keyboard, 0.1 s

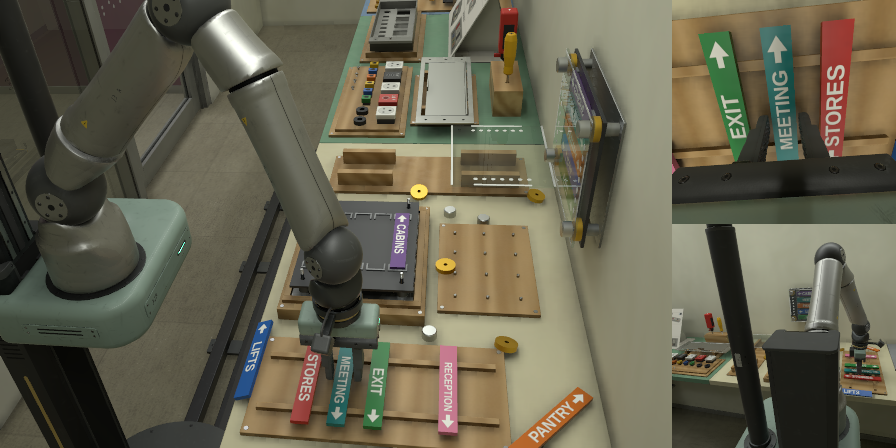R -42 765 674, 0 100 -1, -99 0 14, 32. Base. Camera 786, -4 59 81, 100 7 0

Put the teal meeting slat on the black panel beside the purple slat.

> x32
